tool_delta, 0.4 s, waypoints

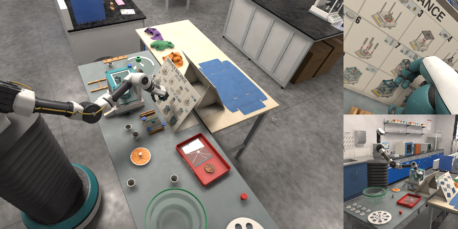R -17 969 932, 3 100 0, 95 -3 32, 38, tips 15 21 124, 24 73 125, 6 73 125, -10 40 66, -21 39 59. Base. Camera 1123, 5 76 64, 100 -6 0

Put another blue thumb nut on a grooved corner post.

R390493564503501485501t500500500i500500500m500500500r500500499l500500500 B500500500
